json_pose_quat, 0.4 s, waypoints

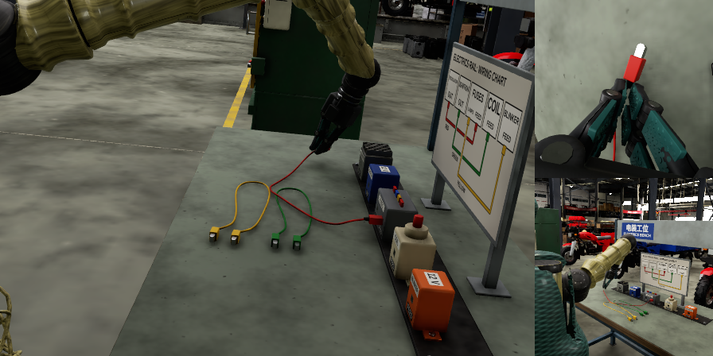R 784 -630 53, 10 39 -92, -25 -88 -40, 7. Camera -773 -1000 477, 90 30 -32, 34 -94 9
{"arm": {"position": [0.784, -0.630, 0.053], "rotation": [0.203, -0.970, 0.132, -0.025], "gripper": 0.007}}

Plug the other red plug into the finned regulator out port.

{"arm": {"position": [0.783, -0.632, 0.059], "rotation": [0.156, -0.972, 0.172, -0.023], "gripper": 0.000}}
